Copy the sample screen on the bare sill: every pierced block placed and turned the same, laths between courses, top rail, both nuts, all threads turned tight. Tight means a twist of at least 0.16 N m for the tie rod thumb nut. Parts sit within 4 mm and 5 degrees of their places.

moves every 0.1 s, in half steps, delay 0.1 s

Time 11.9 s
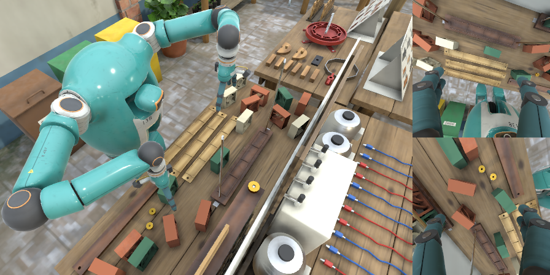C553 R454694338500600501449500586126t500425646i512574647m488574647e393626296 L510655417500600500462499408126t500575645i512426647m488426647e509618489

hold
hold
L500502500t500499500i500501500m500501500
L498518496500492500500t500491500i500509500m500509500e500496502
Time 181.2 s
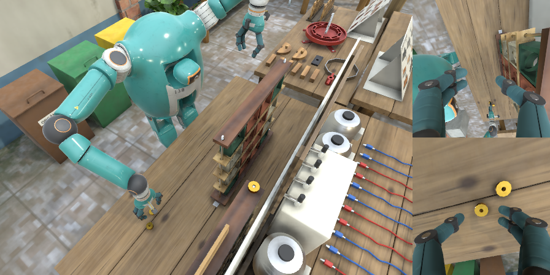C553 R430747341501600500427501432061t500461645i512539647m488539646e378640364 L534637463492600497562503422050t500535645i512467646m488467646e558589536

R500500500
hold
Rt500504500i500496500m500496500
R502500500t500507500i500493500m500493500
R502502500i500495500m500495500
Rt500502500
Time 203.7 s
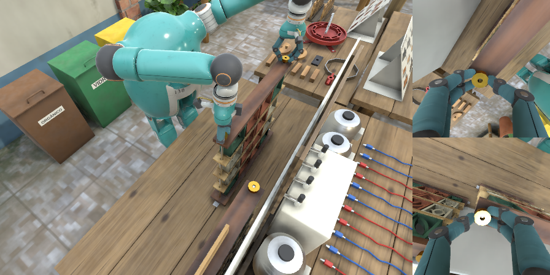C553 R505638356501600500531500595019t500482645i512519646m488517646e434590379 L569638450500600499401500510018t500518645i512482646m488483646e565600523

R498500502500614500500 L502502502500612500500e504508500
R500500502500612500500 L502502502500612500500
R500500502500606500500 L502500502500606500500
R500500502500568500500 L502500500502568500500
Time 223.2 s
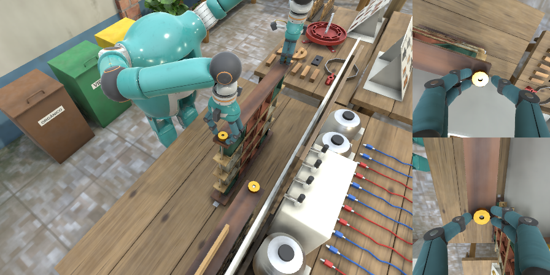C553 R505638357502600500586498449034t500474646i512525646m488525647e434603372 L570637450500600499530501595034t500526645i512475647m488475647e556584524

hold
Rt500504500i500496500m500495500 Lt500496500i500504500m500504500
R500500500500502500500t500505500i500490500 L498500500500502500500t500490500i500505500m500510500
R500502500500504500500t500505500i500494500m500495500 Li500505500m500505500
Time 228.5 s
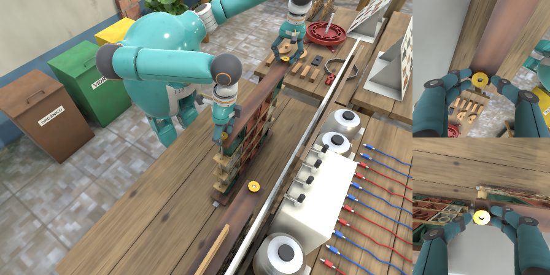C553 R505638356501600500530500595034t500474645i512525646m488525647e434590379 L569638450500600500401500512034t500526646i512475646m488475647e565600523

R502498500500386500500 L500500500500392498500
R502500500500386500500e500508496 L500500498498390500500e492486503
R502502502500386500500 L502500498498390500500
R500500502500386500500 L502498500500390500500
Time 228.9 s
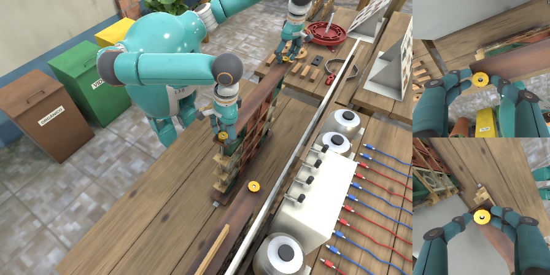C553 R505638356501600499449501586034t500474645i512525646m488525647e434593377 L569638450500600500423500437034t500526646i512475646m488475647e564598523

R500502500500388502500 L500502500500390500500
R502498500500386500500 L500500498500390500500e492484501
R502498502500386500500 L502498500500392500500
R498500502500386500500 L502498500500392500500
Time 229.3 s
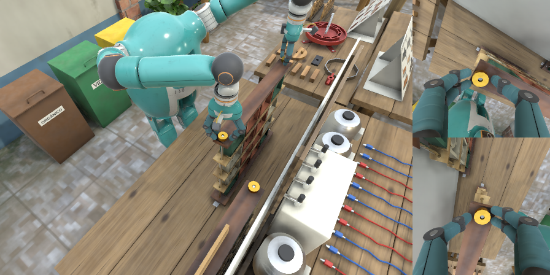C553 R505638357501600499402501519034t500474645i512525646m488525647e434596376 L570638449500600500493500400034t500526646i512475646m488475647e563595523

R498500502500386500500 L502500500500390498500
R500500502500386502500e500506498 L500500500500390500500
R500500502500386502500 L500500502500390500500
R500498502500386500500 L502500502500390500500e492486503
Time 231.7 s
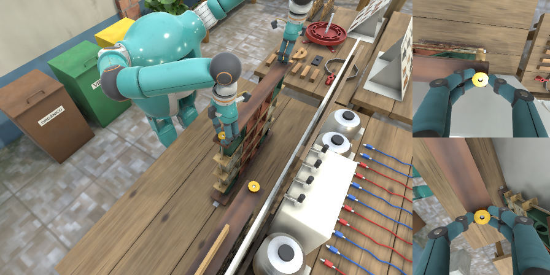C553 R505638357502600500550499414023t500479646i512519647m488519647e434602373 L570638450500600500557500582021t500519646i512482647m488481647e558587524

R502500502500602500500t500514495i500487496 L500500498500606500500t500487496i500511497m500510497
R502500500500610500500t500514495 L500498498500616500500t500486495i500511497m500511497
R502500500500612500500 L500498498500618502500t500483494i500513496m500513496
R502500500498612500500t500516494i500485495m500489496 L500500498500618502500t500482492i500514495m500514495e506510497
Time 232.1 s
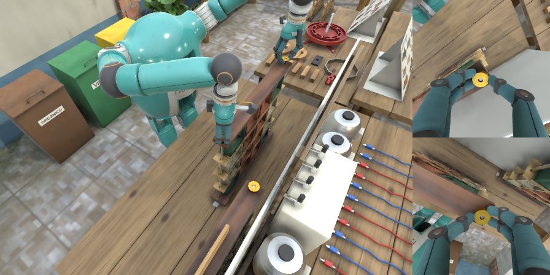C553 R505638357502600500492500400020t500481645i512518647m488518646e434600373 L570638450500600500595500532020t500519645i512483646m488482646e560589524

R500500500498612500500t500518493i500483494m500487495 L500500498500618500500t500481492i500515495m500515495
R500500500500612498500t500519492i500482494m500486495 L498500498500618500500t500482493i500514495m500514495
R500500500500614498500t500516493i500484494m500488495 L498500500500618500500t500483493m500513495
R500500500500614500500t500514494i500486495m500490496e501484508 L498500500500618500500t500484493i500513495e506510499
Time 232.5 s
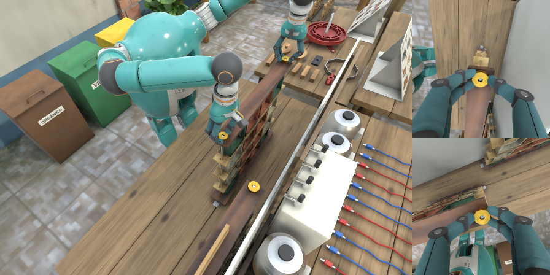C553 R505638357501600499416500446020t500481645i512518647m488517646e434598374 L570638450500600500580500439019t500519645i512483647m488482647e561592523

R500500500500612500500t500516494i500485495m500489496 L498500500500618500500m500512496
R500500500500612500500t500518493i500483494m500488496 L498500500500616500500t500485494
R500500500500612498500t500520491i500482493m500487495 L498500500500618500500
R500500500500612498500t500514494i500486495m500491497 L498500500500618500500e504508498
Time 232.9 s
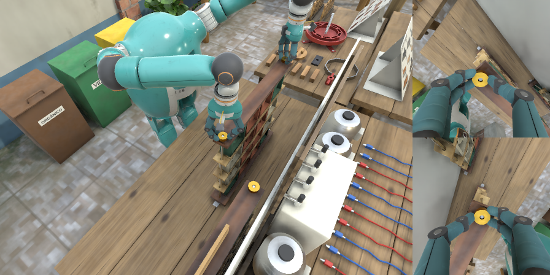C553 R505638357501600499404501527020t500481645i512518647m488517646e434595376 L570638450500600500505500400019t500519645i512483647m488482647e563595523

R500500500500612500500t500515494i500485495m500490497 L498500500500618500500
R500500500500612500500t500514495i500487496m500491497 L498500502500616500500
R500500500500612500500t500516494i500485495m500489497 L498500502500616500500
R498500500500612500500t500518493i500484494m500488496e499482510 L500500502502618500500e504508500
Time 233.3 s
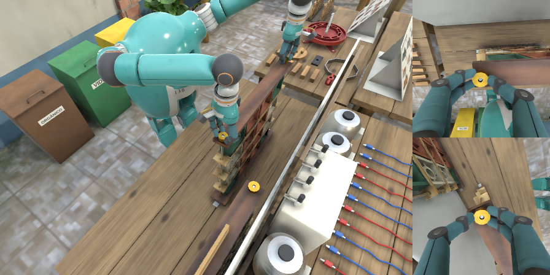C553 R505638356501600499454501589020t500481645i512518647m488517646e434593377 L570638450501600499427500431019t500519645i512483647m488482647e564598523

R498500500498610500500t500517493i500485494m500489496 L500500502502616500500
R498500500498600500500t500518493i500484494m500488496 L500498502500604502500
R500500500500586500500t500519492i500483494m500487495 L500500502500590502500
R500500500500570500500t500517493i500485495m500489496 L500500502500574500500t500487495i500511496m500510496
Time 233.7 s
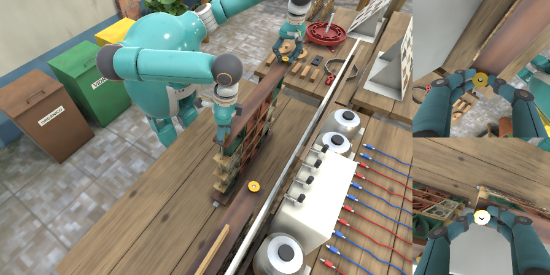C553 R505639356500600499523501597020t500481645i512518647m488517646e434590379 L569638450501600500400501498019t500519645i512483647m488482647e565600523

R500500500500558500500t500514495i500488496m500492497 L500500502500560500500t500489496i500509497m500508497
R500500500500534500500 L500500500500534500500
L500500500500512500500m500509497
hold
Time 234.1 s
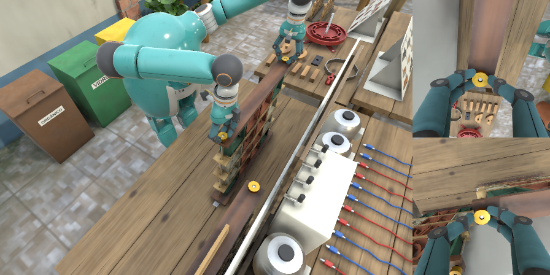C553 R505639356500600500567500574020t500480645i512518647m488517646e434589380 L569638450500600499412501548019t500519645i512483647m488481647e566602523

hold
Rt500510496i500491497m500494498 L500500500500498500500t500491497i500507498m500507498
R500500500498498500500t500504499i500497499m500498499 Lt500497499i500503499m500503499
Rt500499500i500501500m500501500 L500500500500498500500t500501500i500499500m500499500
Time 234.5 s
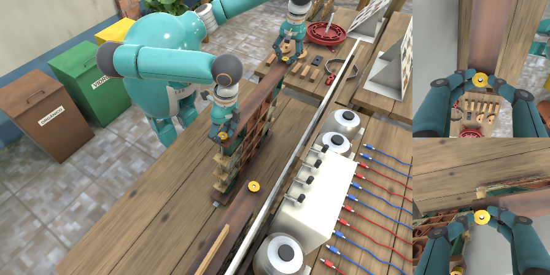C553 R505639356500600500567500574020t500480645i512518647m488517646e434589380 L569638450500600499413501549019t500519645i512483647m488481647e566602523

R500500500500494500500t500498500i500502500m500502500 L500500500500494500500t500502500i500498500m500498500
R500500500500482500500t500497500i500503500m500503500 L500500500500482500500t500503500i500497500m500497500e496492500
R500500500500464500500t500496500i500504500m500504500 L500500500500464500500t500504500i500496500m500496500
R500500500500432500500t500496500i500506500m500506500 L500498500500432500500t500505500i500493500m500495500
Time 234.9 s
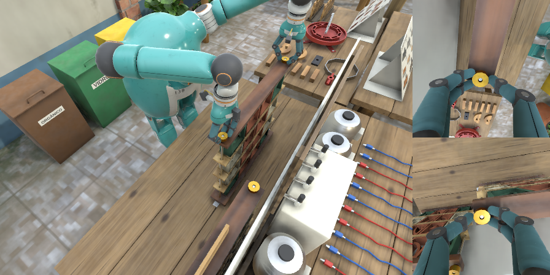C553 R505639356501600499562500578025t500478646i512520647m488519646e434589380 L570638450500600499410501543024t500521646i512481647m488479647e566601523

R500502500502404502500i500504500 L500502500500406500500i500495500m500497500
R502500500502392500500m500503500 L500500498500392500500e494486499
R502500500500390500500 L500500498500390500500
R500500500500388500500 L500498498500390500500
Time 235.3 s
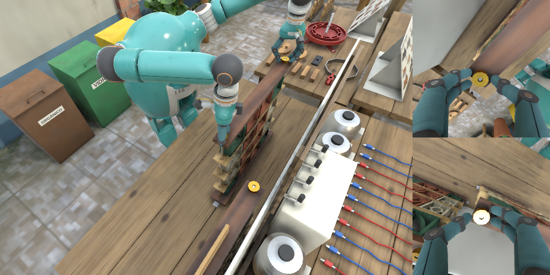C553 R505639356500600500504500600034t500474646i512525647m488525646e434592378 L569638450500600499402500482034t500526646i512475647m488475647e565599523

R502498500500388500500 L500498500500390500500
R502500500500390500500e500506496 L502500500500388500500e492486501
R502500502500390500500 L502502498500388498500
R500500502500390500500 L502500500500390498500
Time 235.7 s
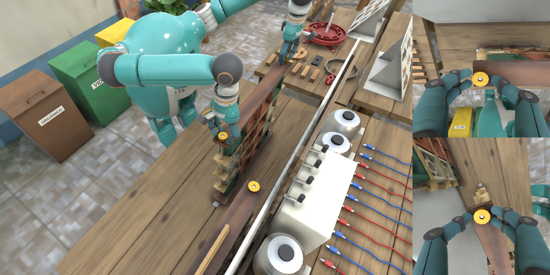C553 R505638356501600499429501571034t500474646i512525647m488525646e434594377 L570638450500600500446500416034t500526646i512475647m488475647e564597523

R500500500500388500500 L500500500500390500500
R500500500500388500500 L502500500498390500500e492484501
R500500502500388502500 L502500500500390500500
R500500502500390502500 L500498502500390500500
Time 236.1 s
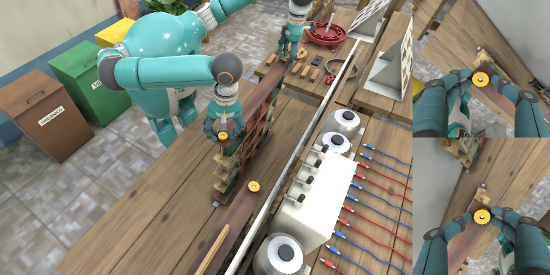C553 R505638357501600499400501496034t500474646i512525647m488525646e434597375 L570638449500600500525500403034t500526646i512475647m488475647e562594523

R500500502500390500500 L500500500500390500500
R500500500500388500500 L502500500500388498500
R498500500500388500500e498504498 L502500500500388498500e490484503
R498500502502388500500 L500500502500390500500
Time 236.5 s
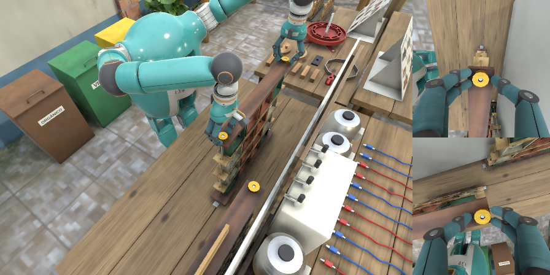C553 R505638357502600499427500432034t500474646i512525647m488525646e434599374 L570638450500600500582500443034t500526646i512475647m488475647e561592523

R498500502502390500500 L500498502498390500500
R500504500500390502500 L500502502500390500500
R500500498500390500500 L500500502500390500500e490484505
R500498500500388500500 L500500502500390500500
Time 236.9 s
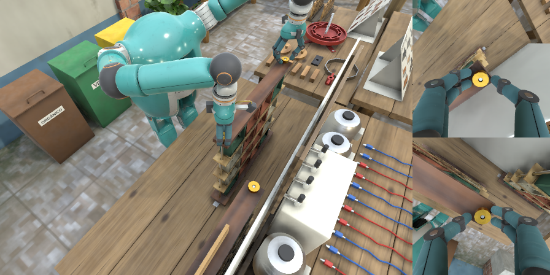C553 R505639357501600500511499401034t500474646i512525647m488525646e434601373 L570638450500600500595500531034t500526646i512475647m488475647e560589524

R496500500500396500500 L498500502500396500500
R498500500500434500500 L498500500500434500500
R500500498500476500500 L500500500500476500500
hold
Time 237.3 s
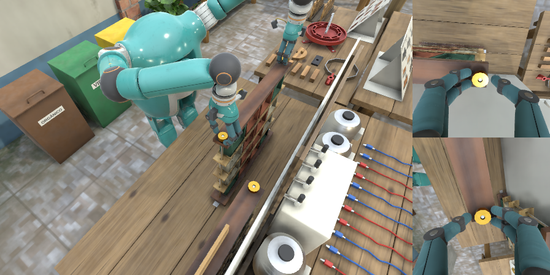C553 R504638357502600500572499430034t500474646i512525647m488525646e434603372 L570638450500600499554501584034t500526646i512475647m488475647e558587524

hold
Rt500504500i500495500m500496500 L500500500500502500500t500496500i500505500m500505500
R500500500500502500500t500505500i500494500m500490500 Lt500495500i500506500m500506500
R500500500500504500500t500505500m500494500 L500500500500504500500t500495500
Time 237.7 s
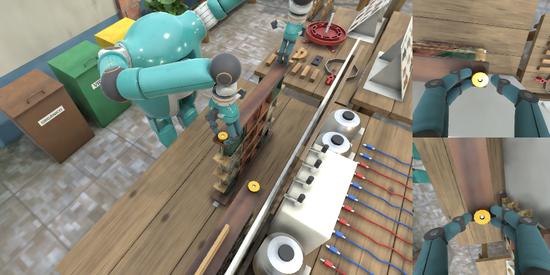C553 R505638357502600500573499431031t500475646i512524647m488523646e434603372 L570638450500600499552501585031t500525646i512476647m488477647e558587524

Rt500505500i500494500m500495500 Lt500495500i500506500m500506500
R500500500500502500500t500505500i500494500m500501500 L500502500500504500500t500495500i500506500m500501500
R500500502500508500500t500504499i500496499m500496499 L500502500500508500500t500499499i500501499m500502499
R500500502500532500500t500511496i500491497m500490497 L500500500500530500500t500491497i500506498m500508497
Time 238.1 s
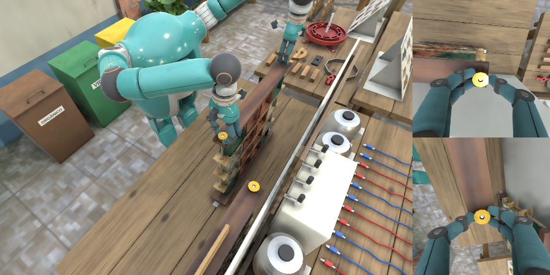C553 R505638357502600500571499430023t500479646i512519648m488519647e434603372 L570638450500600499555501583022t500520646i512482647m488480647e558587524

R502502500500560500500t500514494i500488495m500487496 L502500500500560500500t500485493i500511495m500514495
R502500500500588500500t500513495i500489496m500488496e500488504 L502500498500588500500t500486495i500510496m500512496e504506498
R502500502500606500500t500513495i500489496m500488496 L502500498500606500500t500486495m500512496
R502500500500612500500t500514495i500489496 L500500498500612500500i500510497m500513496
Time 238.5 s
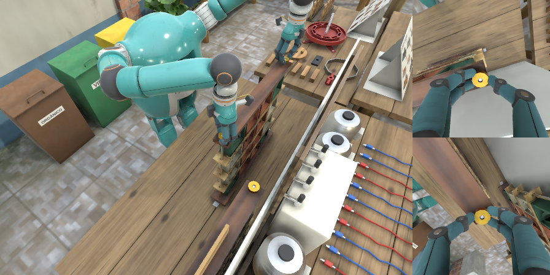C553 R505638357502600500528499404021t500480645i512518647m488518646e434602373 L570638450500600500588500547020t500519645i512483646m488481647e559588524

R502500500500614500500i500488496m500488496 L500500498500614500500t500484494i500511496m500514495
R502500500498616498500t500516493i500486495m500486495 L500500498500616500500t500482492i500513495m500516494
R502500500498616498500t500518493i500485495m500485495e497484508 L500500498500616500500t500480491i500514494m500517493e506508497
R502500500500616500500 L498500498500616500500
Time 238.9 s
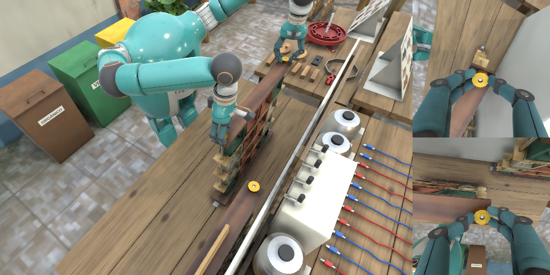C553 R505639357502600499446500416020t500481645i512518647m488518646e434600373 L570638450500600500594500465019t500519645i512483646m488481647e561591524

R502500500500616500500i500485494 L498500498500616500500t500481492i500514495m500517494
R500500498500616498500 L498500498500616500500
R500500498500616498500 L498498500500616500500e504506494
R500500498500616500500 L498500500502616500500
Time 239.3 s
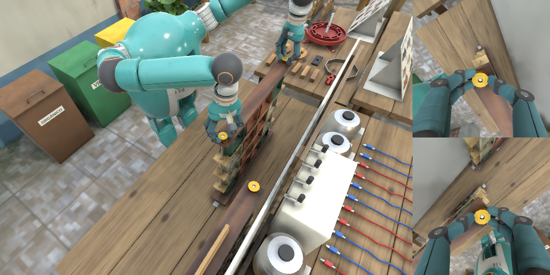C553 R505639357501600499401501485020t500481645i512518647m488517646e434597375 L570638450500600500535500406019t500519645i512483646m488482646e562594523

R500500500500616500500 L498500500500616500500
R500500500498616500500e501484510 L498500500500616500500
R500500500498616500500 L498500502500616500500
R498500500500616500500 L498500502500616500500
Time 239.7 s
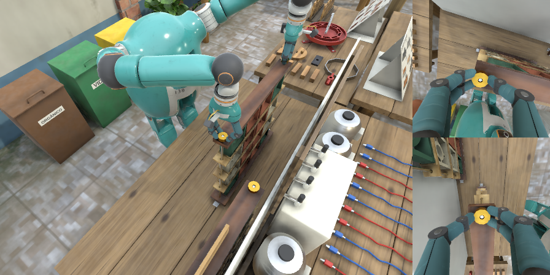C553 R505639357501600499417501556020t500481645i512518647m488517646e434595376 L570638449501600500462500408019t500519645i512483646m488481647e564596523

R498500500500616498500 L500500502500616500500
R498500500500616500500t500517493i500486495m500487495 L500498502500616500500e504508500
R498500500500614500500 L500498502502614500500
R498500500498600500500 L500500502500600500500
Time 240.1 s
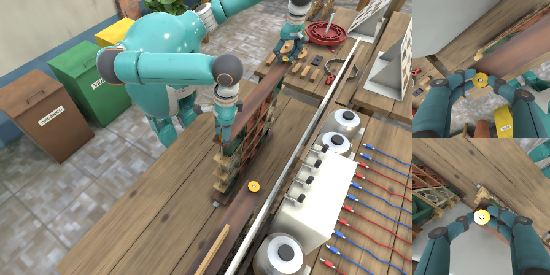C553 R505639356500600500489501599020t500481645i512518647m488517646e434592378 L570638450501600499405500469019t500519645i512483646m488482647e565599523

R498500500498588500500e499484510 L500500502500588500500t500484493i500511496m500514495
R498500502500572500500 L500498502500572500500t500486494i500510496m500513495
R500500502500560500500 L500498502502560500500t500487495i500509497m500512496
R500500502500536500500 L502500502500536500500t500485494i500511496m500513495
